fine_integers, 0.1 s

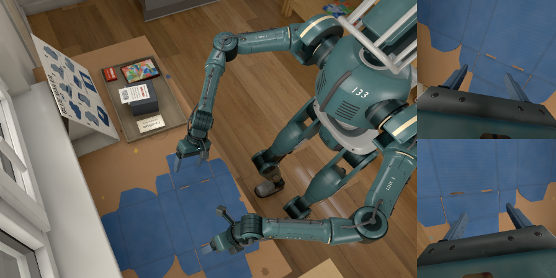R 601 -112 70, 34 18 -92, 94 -1 34, 85. L 649 187 72, 35 -18 -92, -94 0 -35, 81. Base. Camera 865 383 1156, -30 -44 -85, -87 48 6
60124,-11154,7025,20780,21261,5622,8510,64940,18734,7245,-20542,21308,-5652,8150,0,0,0

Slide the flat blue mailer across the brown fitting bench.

60242,-11078,6022,20801,21277,5614,4960,64939,18896,6147,-20584,21255,-5647,4600,15,13,3
